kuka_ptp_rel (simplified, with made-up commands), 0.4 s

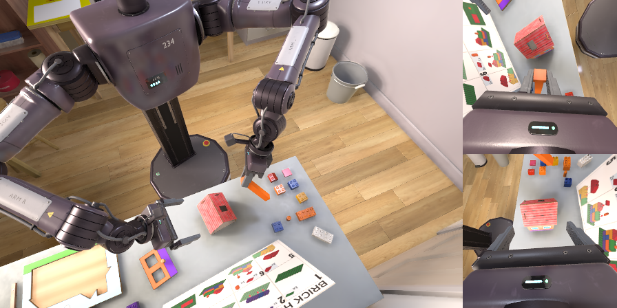R joints 74 71 -83 105 -52 26 -133, 483 -187 160, 10 70 -71, 99 -15 0, 110. L joints 105 33 -106 101 -57 15 31, 502 20 194, 7 -39 -92, -74 60 -31, 25. Torso joints 674. Base. Camera 707 -181 851, -40 29 -87, 61 79 -1

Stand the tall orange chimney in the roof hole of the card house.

L: PTP_REL {A1 -3.37, A2 1.03, A3 5.10, A4 -6.75, A5 0.98, A6 13.15, A7 3.52}
L: GRIP(19.1)
